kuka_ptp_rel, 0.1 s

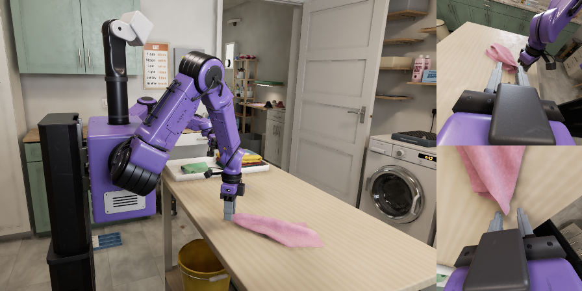R joints 150 0 27 122 -14 -38 91, 392 -98 875, -1 0 -100, -61 -79 0, 34. L joints 120 63 55 118 4 -37 -75, 466 63 1044, 11 -94 -31, -99 -12 0, 31. Torso joints 697. Base. Camera -8 -959 1357, 37 90 -24, 93 -37 2

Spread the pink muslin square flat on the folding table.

R: PTP_REL {A1 0.89, A2 1.54, A3 0.34, A4 0.25, A5 -0.77, A6 -1.56, A7 -1.87}
